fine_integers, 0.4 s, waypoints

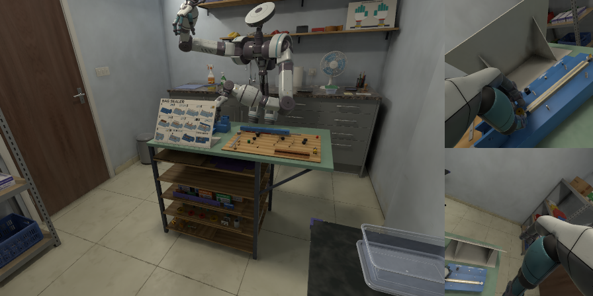R 649 -221 1495, 0 0 -100, 100 0 0, 119, tips 21 -14 152, 30 130 154, 6 130 155. L 625 -14 912, 10 -3 -99, -99 -9 -10, 19, tips 22 -38 153, 34 -78 154, 9 -78 154. Base. Camera 1834 1044 1395, -70 -58 -41, -63 78 -4
64942,-22072,149486,-22196,-22224,-17,11900,2126,-1359,15190,2995,12957,15361,573,13026,15452,62529,-1376,91158,-22756,20916,-1526,1948,2165,-3782,15350,3396,-7757,15437,889,-7782,15443,0,0,0

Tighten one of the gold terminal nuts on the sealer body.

64948,-22072,149464,-22196,-22223,-16,11900,2125,-1353,15192,2996,12954,15362,572,13023,15453,62515,-1373,91148,-22759,20916,-1526,905,2165,-4381,15350,3396,-7356,15437,889,-7282,15443,3,10,-2
